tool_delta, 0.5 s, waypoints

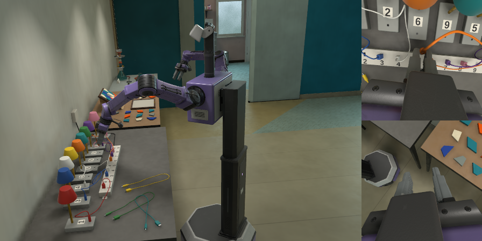R -60 603 2526, -45 77 -46, -76 -5 65, 40. L -502 754 1676, -37 93 -2, -1 2 100, 10. Base. Camera 1757, -2 36 93, 100 4 0

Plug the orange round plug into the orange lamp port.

R500500500 L492485612502527492490 B500500500
